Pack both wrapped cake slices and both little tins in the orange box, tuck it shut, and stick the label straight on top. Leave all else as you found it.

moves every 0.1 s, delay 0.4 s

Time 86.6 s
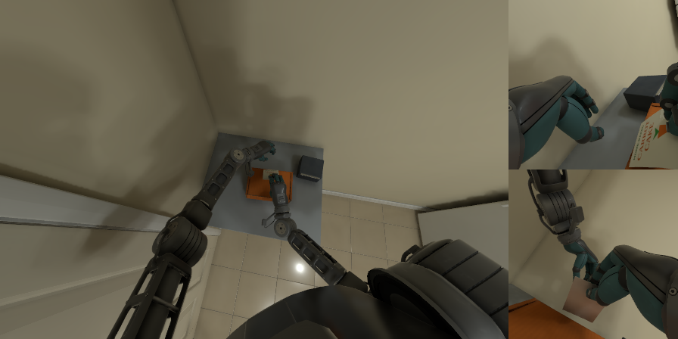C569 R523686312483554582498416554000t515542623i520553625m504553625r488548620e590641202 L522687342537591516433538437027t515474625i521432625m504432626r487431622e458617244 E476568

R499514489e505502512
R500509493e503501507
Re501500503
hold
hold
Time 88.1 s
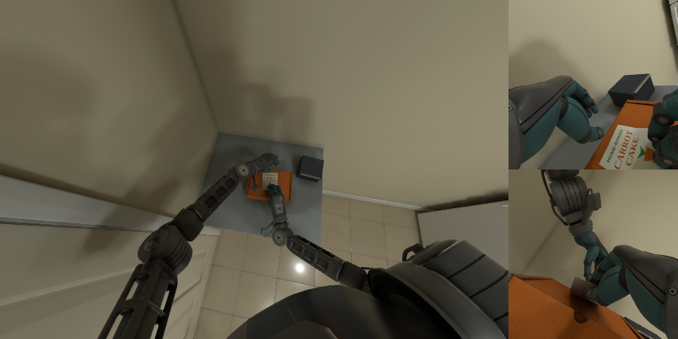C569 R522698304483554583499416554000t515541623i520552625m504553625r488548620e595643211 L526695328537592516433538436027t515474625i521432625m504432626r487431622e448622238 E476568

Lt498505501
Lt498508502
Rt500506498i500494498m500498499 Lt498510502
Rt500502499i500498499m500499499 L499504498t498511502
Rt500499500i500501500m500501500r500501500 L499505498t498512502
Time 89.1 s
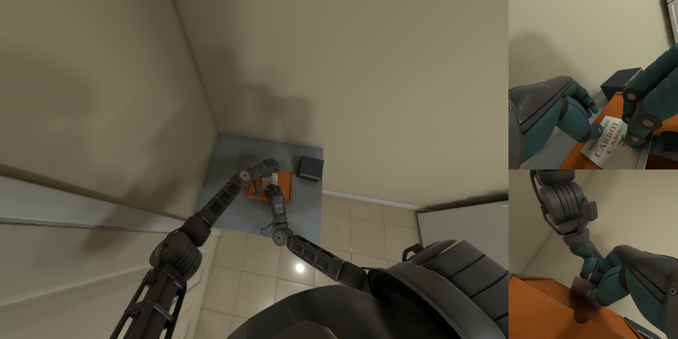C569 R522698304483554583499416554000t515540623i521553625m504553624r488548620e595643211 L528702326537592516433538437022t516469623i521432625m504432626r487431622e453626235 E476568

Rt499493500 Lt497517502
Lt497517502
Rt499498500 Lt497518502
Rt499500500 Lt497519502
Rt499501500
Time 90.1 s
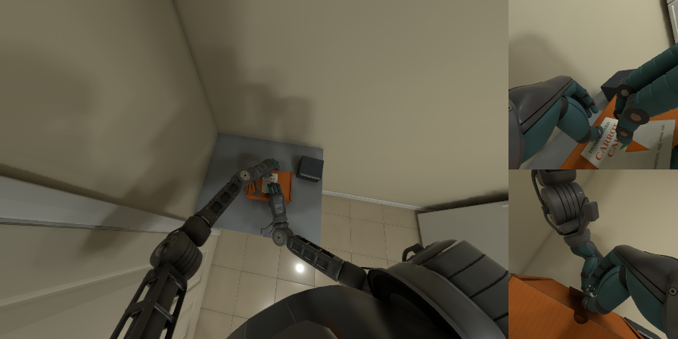C568 R522698304483554583499416554023t516525624i521563625m504563625r488563621e595643211 L528701326537591516433539437025t515472624i521432625m504432626r487431622e453626235 E476568

hold
Rt498501500 Lt498521501
Lt498522501
hold
R500500498498500500500 L496507496
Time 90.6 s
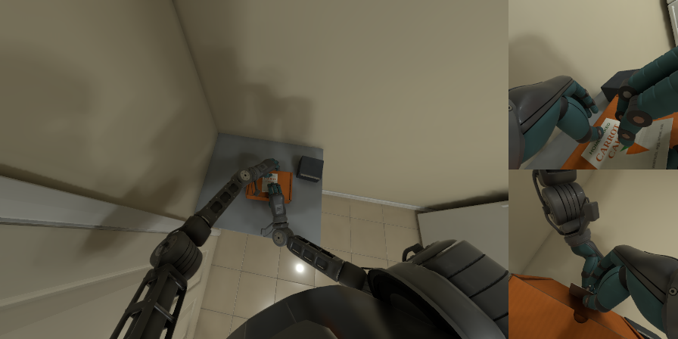C568 R522699304483554583499416554020t515529625i521563625m504563625r488563621e595643211 L528701326537591516433539437026t515473624i521432625m504432626r487431622e453626235 E476568

R499500496495500500500e505498498 L496506496
R499501496491501501500e509497498 Lt497522501
R499501496488501502500e508496494
R499500495487500502500t501500500e509495493
R499499492487499501500t501499499e511494495 Lt498517500
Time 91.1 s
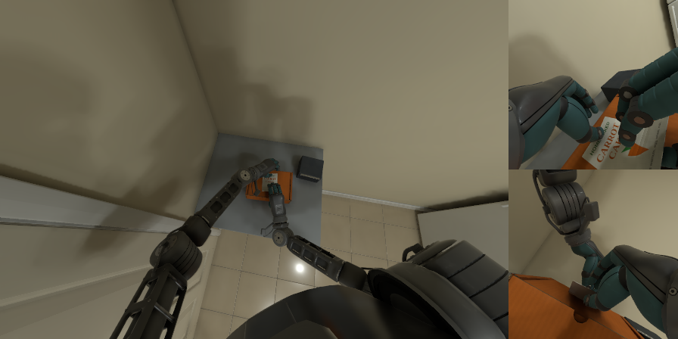C568 R522698304483555582499417555018t514530625i521563625m504563625r488563621e595643211 L528701326537591516433539437027t515474624i521432625m504432626r487431622e453626235 E476568

R499497489492500501500t501500500e509495495 L496508496t498516500
R498496489497500501500
R499498492t501501500 Lt498515500
R500499497 Lt498515501
Lt498514501
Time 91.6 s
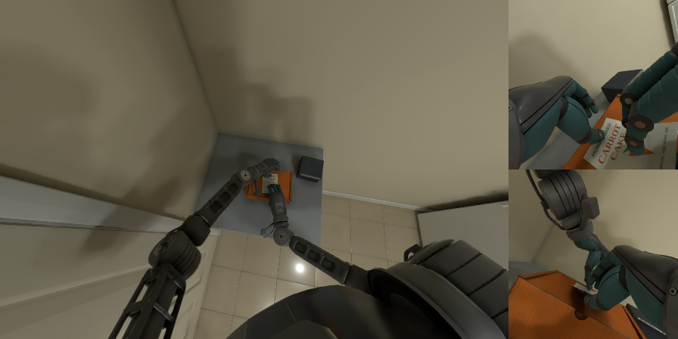C568 R522699301482570569500430571018t514530624i521563625m504563625r488563621e600641209 L528700326537591516433538437031t515478625i521432625m504432626r487431622e452626236 E476568

hold
Lt498513501
hold
Lt499512501e506507493
Le509511489
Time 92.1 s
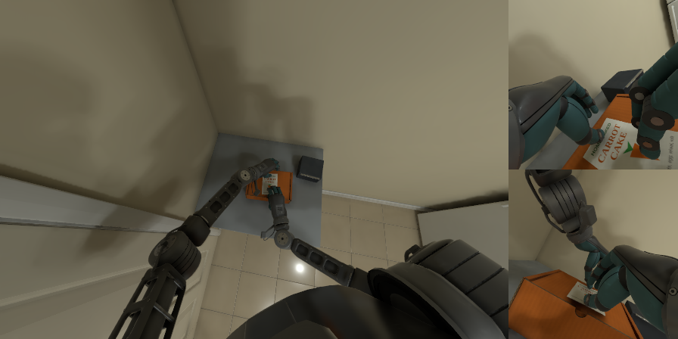C568 R521698299481571567501431573018t515531624i521563625m504563625r488563621e601640207 L528701326537591516433538437030t515477624i521432625m504432626r487431622e452626236 E476568

L497507496t498511501e510511488
L498507496e511510489
Lt498511501e512510489
L498507496e511509491
Lt499510501e508505494
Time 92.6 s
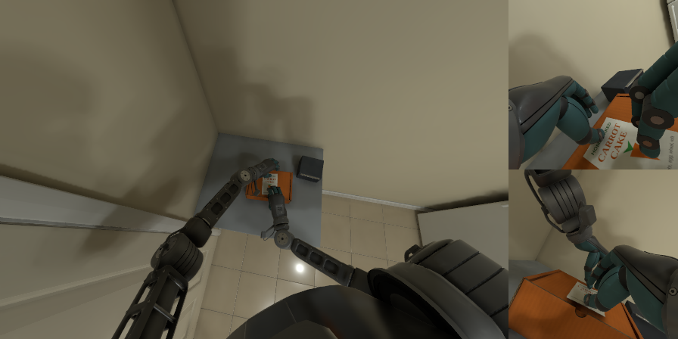C569 R521698299481571568501431573018t515531624i521563625m504563625r488563621e601640207 L528701326537591516433538437029t515476624i521432625m504432626r487431622e454628234 E476568

hold
Lt499510501
hold
Lt499510501
R503499498500500499500 Lt499510501
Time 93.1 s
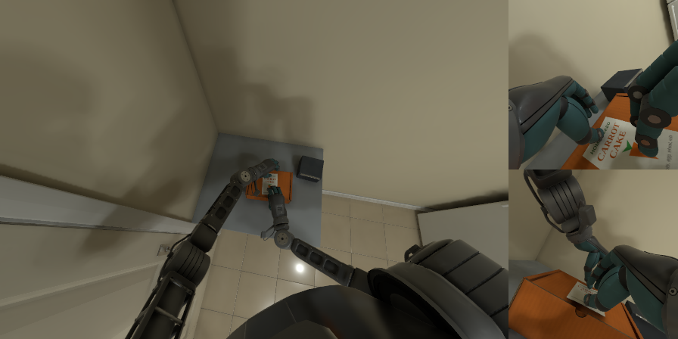C569 R521698299481571567501431573018t515531624i521563625m504563625r488563621e601640207 L528701326537591517433538437028t515475624i521432625m504432626r487431622e458631230 E476568

R509494495502500498500
R518492495504500498500
R528494501506500497500 Lt499510502
R535497507508500496500
R537499509508500496500 Lt499509502
R536503509508500496500
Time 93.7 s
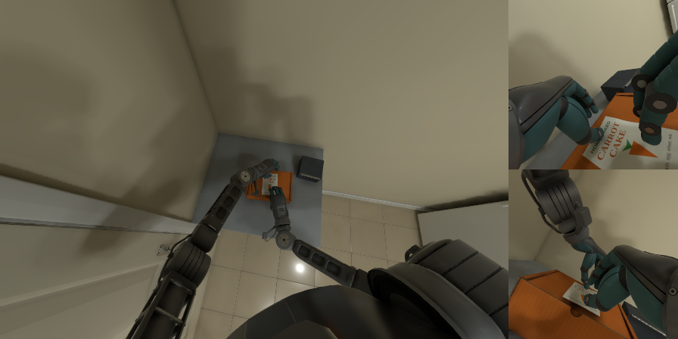C569 R524697297483570569500430571018t515531624i521563625m504563625r488563621e602639207 L528701326537592517433538437028t515475624i521432625m504432626r487431622e458632230 E476568

R532511509507500496500 Lt500509501
R525517509506500497500 L496506498
R517519508504500498500 L488506499e493501500
R510516505503500499500 L484505500500498500500t499510501e488500501
L488505500e490499501
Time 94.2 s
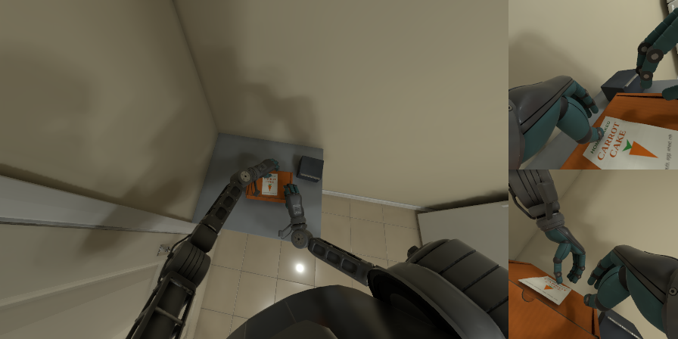C569 R542696302487561578494421561018t515531624i521563625m504563625r488563621e613634210 L528701326537592517433538437027t515474624i521432625m504432626r487431622e458632230 E476568

Rt498493502 L500504500500498501500t496511502e497498502
R501504500t498491502 L511504499500498501500t495511502e502497505
Rt498490503 L518505497500498501500t495510501e506495507
Rt498488503 L523507495500498501500
Rt498487503 L521508493500497501500t501505501
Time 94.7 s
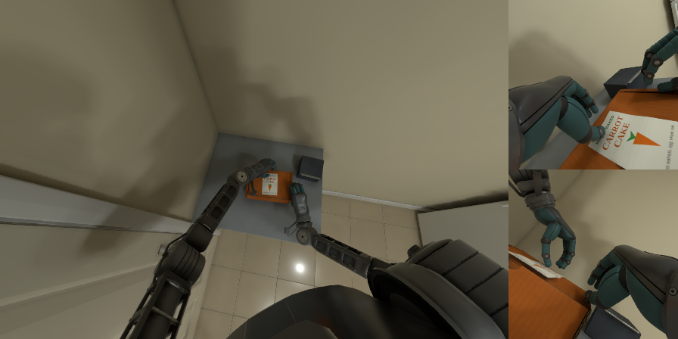C569 R549702305488556582493417556011t516537623i521563625m504563625r488563621e614635215 L525701327536592517434538435028t517475624i521432625m504432626r487431622e454631231 E476568

Rt498485503 L515509487500496501500t503502501
Rt497484503 L508509481501495501500t506501501e490506492
R501504499499500499500t497483503 L504509478501494499500t508502501e488513483
R502504498t497482503 L501508477500494498500t509504502e491520473
Rt497481503 L494507480500493499500t512506502e494522470
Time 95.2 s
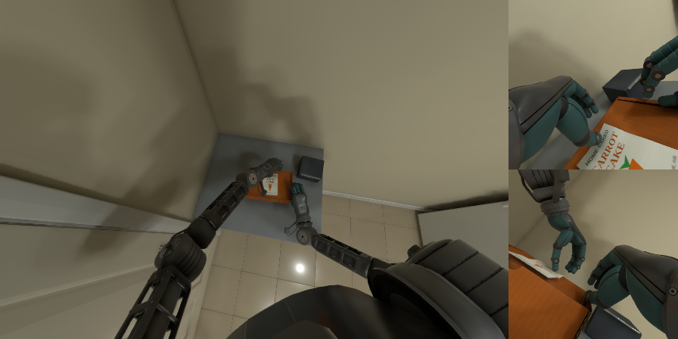C568 R549702305488556582493417556011t516537623i521563625m504563625r488563621e614636215 L532700327533593518436536432032t508479624i521432625m504432626r487431622e456628234 E476568

Rt497479502 L487506488500493500500t514507503e496517473
Rt496479502 L481506494500493500500t513508502
Rt495478502 L477505498500494500500t512509502
Rt494478502 L477505497501494501500t506510501
Rt494477502 L481505492501493502500
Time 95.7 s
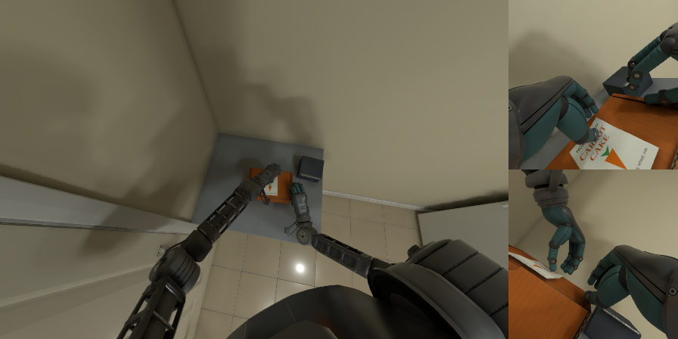C568 R549701306488557582493418556012t517536624i521563625m504563625r488563621e614635215 L530701320529593524443537426024t509471623i521432625m504432626r487431622e451634225 E476568

Rt494477503 L488505485501492502500t497510502
Rt494476503 L494506480501491503500t495511502
L502506479500491503500t494512502
Rt494475502 L512506485500494502500e526508478
Rt493474502 L519506492500496502500t496512501e522502492
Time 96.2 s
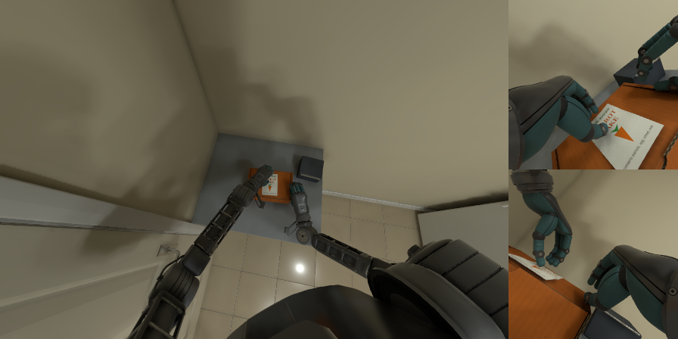C568 R549701306488556582493417556015t517534623i521563625m504563625r488563621e614636215 L520701319525593529452537420025t525472624i521432625m504432626r487431622e450640214 E476568

L523507494500497502500t499512501e521500498
Rt494473502 L525508492500497501500e521500498
Rt494473501 L522508489500497501500e520501494
Rt494472501 L517508485500496500500t507507502e516502488
L508508480500496500500t509507502e508504482
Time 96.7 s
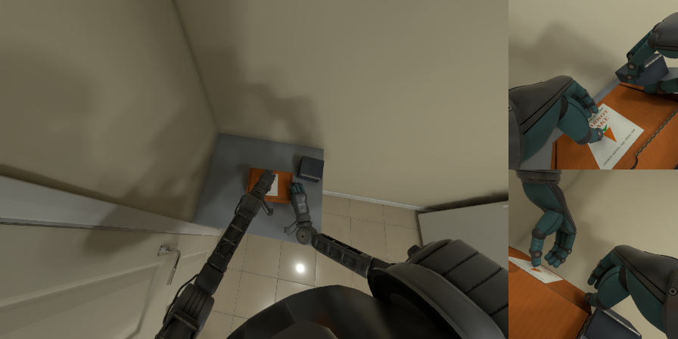C568 R548701306488556582493417556015t515533624i521563625m504563625r488563621e614636215 L524701313518593532460537416028t512476624i521432625m504432626r487431622e461646201 E476568

Rt494472501 L498508478500496501500t509507502e498504481
Rt494471501 L488508484t508509502e486503489
Rt493471501 L480507492500498500500e478502497
L475506497e478501499
Rt492471501 L474506499t498512502
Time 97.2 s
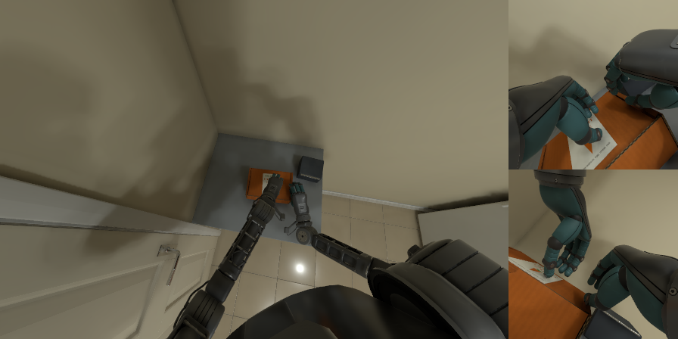C568 R548701306488556582493417556016t516532624i521563625m504563625r488563621e614635215 L531701308514593534465537414026t514473624i521432625m504432626r487431622e468646197 E476568

Rt492470501 L475506500499499501500t494512501
R502506496 L478505500t492512501
R502498496e505497500 L486501499t490512501
R502490495e509494498 L493496498t492511501
R502484495t493475500 L499487498t491508501
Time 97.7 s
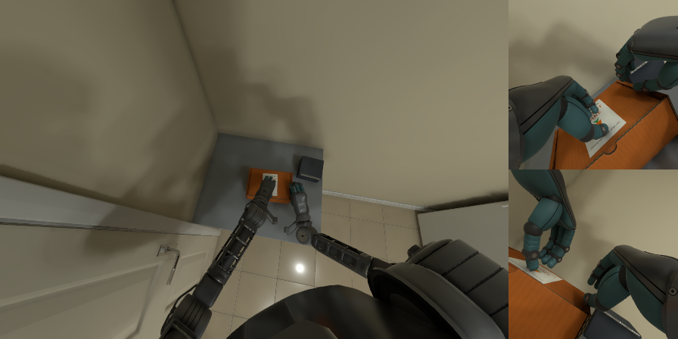C568 R548701306488556582493417556016t516532624i521563625m504563625r488563621e614636215 L522702306514593535467537413026t525473624i521432625m504432626r487431622e459648194 E476568

R500483497t495483500 L500482499t495502500
R500489499t498493500 L500487500t499493500
Rt504517500 Lt502491499
Rt506524500
Rt505520499
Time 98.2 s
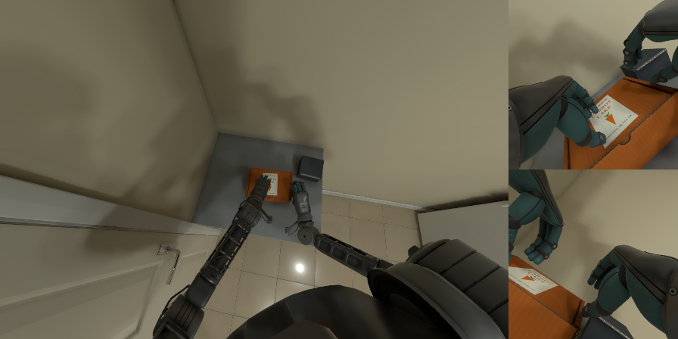C569 R549695305488557581492418557040t509508625i521563625m504563625r488563621e617633214 L517698306513593534467536413037t513484625i521432625m504432626r487431622e454647194 E476568

Rt503511499
Lt501499500
R500500501
hold
hold
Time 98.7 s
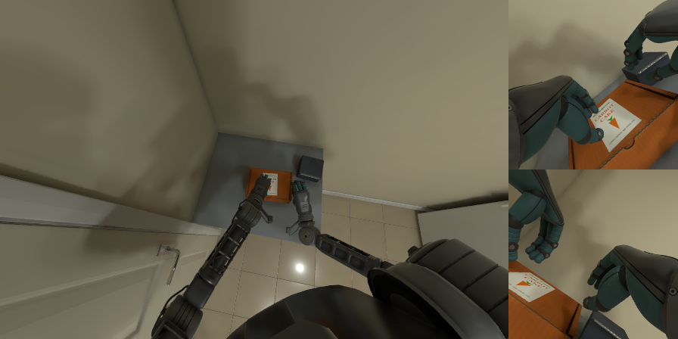C569 R549693305489557581492418557021t514527625i521563625m504563625r488563621e618632213 L517696306513593534467536413028t514476624i521432625m504432626r487431622e453647193 E476568

L500500500
hold
Rt500498500i500502501m500502500r500503500 Lt500502500i500498500m500498500r500498500
R506495499t500486500i500514501m500514500r500511500 L499493497t500514500i500486500m500486500r500489500
R516486497t500479500i500522500m500516500r500517501 L497483492t500516500i500483500m500485500r500488500
R524479495m500515500 L497475488t500513500m500487500r500488500
R527476495m500510499r500512500 L496471486r500492499
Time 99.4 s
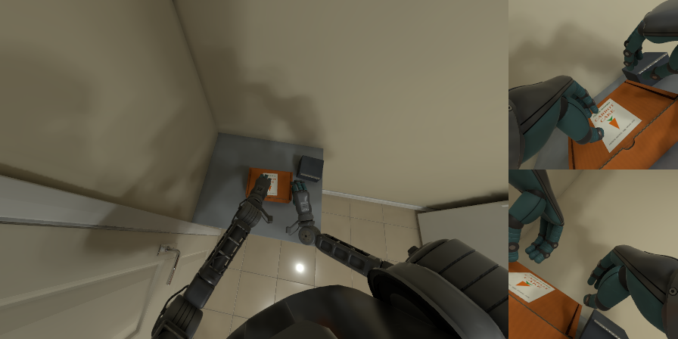C569 R549693305489557581492418557018t515530625i521563625m504564625r488564621e618632213 L517696306513593534467536413028t515475624i521432625m504432626r487431622e453647194 E476568

R528475495m500506500 L496470486
R528475495m500503500 L496471487
R525478495e523474500 L496474488e489499494
R521482496e519477502 L497478490e491499495
R513488498 L498486494e495499497
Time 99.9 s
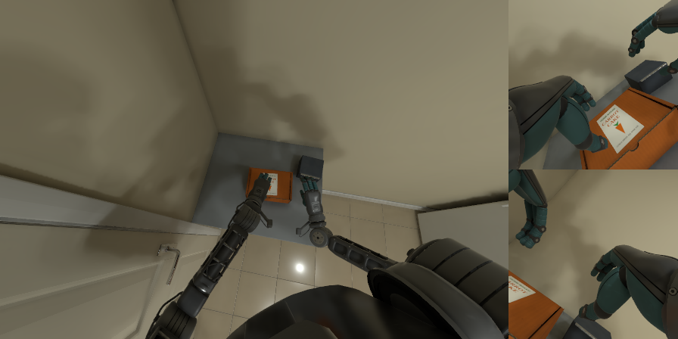C569 R561682303488557581492418557061t515509625i521585625m504584625r487585622e630621210 L515683300513593534467537413062t515492625i521415625m504415626r487414621e448647188 E476568

R506495499 L500495497e498500498
hold
hold
hold
hold
